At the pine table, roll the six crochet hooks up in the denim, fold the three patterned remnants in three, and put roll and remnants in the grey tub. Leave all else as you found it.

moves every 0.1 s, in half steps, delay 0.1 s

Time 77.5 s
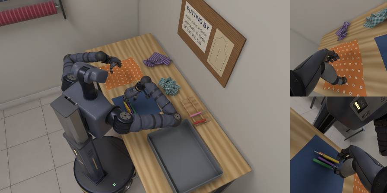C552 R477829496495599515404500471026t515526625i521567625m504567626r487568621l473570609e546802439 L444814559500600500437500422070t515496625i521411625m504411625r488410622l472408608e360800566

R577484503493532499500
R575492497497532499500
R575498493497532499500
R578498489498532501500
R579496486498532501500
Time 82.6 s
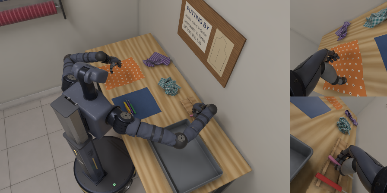C552 R591843477504600502460500592007t516537623i521560625m504558625r487555621l473556609e548793399 L444814559500600500437500422070t515496625i521411625m504411625r488410622l472408608e360800566

R498494501
R497488499
R497484497
R495482498
R495480498
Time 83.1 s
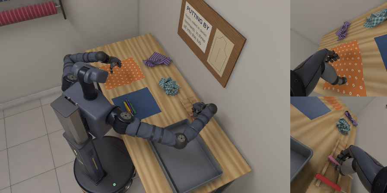C552 R591841477504600502460500592007t516537624i521560625m504558625r487555621l473556609e548793398 L444814559500600500437500422070t515496625i521411625m504411625r488410622l472408608e360800566

R497482499
R497486499
R497492499
hold
R500498500
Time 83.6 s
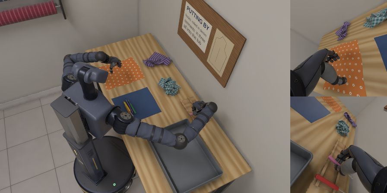C552 R590837476504600502460500592007t516537624i521560625m504558625r487555621l473556609e548792397 L444814559500600500437500422070t515496625i521411625m504411625r488410622l472408608e360800566

hold
hold
R492488501t500513495
R484476502
R476464504
R467456505
